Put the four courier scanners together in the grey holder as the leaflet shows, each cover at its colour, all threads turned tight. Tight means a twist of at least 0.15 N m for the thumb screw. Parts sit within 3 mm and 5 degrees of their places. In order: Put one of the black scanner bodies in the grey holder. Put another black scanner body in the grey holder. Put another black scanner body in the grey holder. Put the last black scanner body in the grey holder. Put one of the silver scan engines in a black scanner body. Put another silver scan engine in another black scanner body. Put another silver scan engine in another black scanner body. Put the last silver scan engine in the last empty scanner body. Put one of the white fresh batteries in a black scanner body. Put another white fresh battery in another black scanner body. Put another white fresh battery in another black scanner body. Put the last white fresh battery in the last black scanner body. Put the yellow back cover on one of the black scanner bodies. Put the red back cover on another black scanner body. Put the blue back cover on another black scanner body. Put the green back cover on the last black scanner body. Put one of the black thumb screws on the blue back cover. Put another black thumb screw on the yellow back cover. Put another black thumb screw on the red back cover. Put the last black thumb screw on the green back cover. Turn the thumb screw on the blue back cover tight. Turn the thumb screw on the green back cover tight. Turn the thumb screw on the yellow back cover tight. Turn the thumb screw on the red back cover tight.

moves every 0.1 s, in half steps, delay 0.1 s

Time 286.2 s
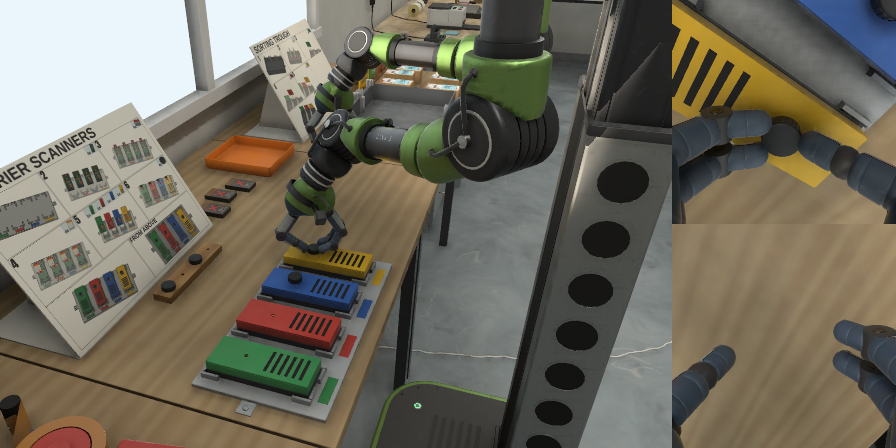C531 R499630559500600500598500520067t500457645i512542647m488542646e584561511 L489646469503600501402503481017t500517629i512484631m488483630e548560403

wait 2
Lt500499500
Li500501500
Lt500501500i500499500m500499500
L501500498500498500500t500502500i500498500m500497500
Lt500504500i500496500m500496500
Lt500505500i500495500m500495500
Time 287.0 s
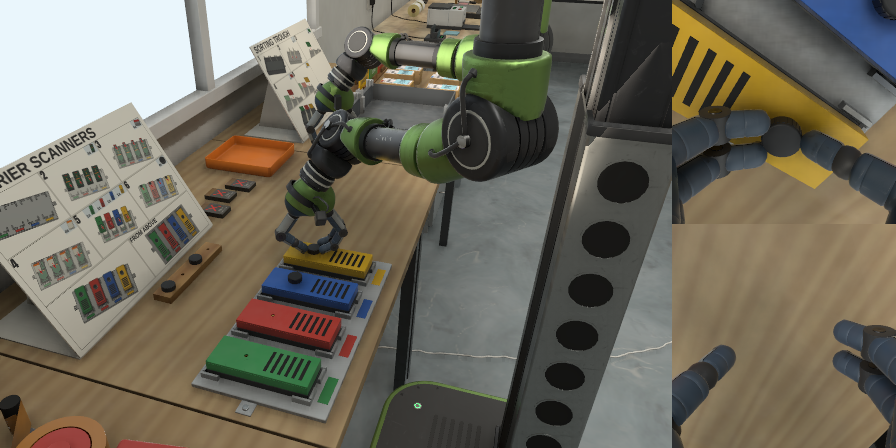C531 R499630559500600500598500520067t500457645i512542647m488542646e584561511 L489647469503600501402503480021t500520630i512482631m488481630e548561403

L503498499t500506500i500493500m500494500
L503492499
L503480499
L496466498
